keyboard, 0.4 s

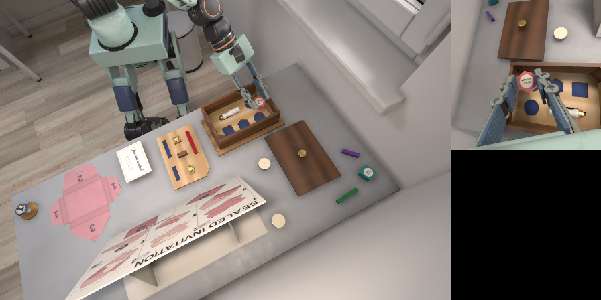R 38 637 435, 45 80 -40, -71 6 -70, 35. Base. Camera 748, -9 92 39, 100 9 0

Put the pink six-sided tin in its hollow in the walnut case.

> a37 f36 s23 i1 e14 l1 x6
